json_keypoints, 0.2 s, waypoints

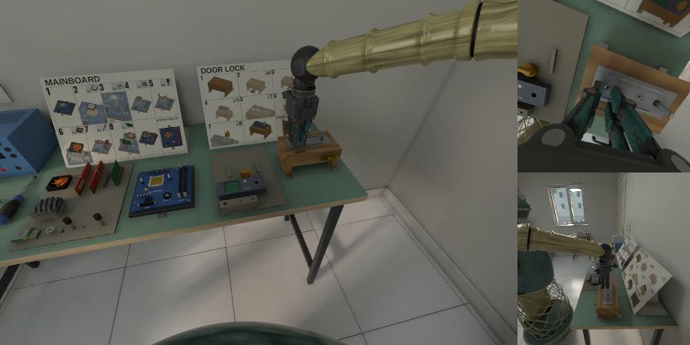R 772 -11 916, 0 0 -100, 42 -91 0, 16. Camera 133 13 1343, 73 12 -68, 16 -99 0
{"arm": {"points": [771.8, -11.0, 1035.7, 764.1, 5.2, 915.7, 779.3, -27.5, 915.7]}}

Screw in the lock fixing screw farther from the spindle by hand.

{"arm": {"points": [770.3, -12.9, 1045.5, 760.1, 2.2, 925.5, 783.7, -25.0, 925.5]}}
